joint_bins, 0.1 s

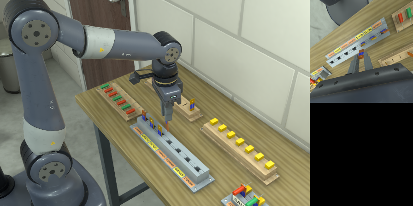R joints 12 13 98 1 69 7, 409 -71 128, 1 1 -100, 33 94 1, 17. Torso joints 463. Base. Camera -112 -703 827, 47 62 -62, 77 -63 -4

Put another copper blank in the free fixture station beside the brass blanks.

132 128 131 127 125 111 0 128 128 128 128
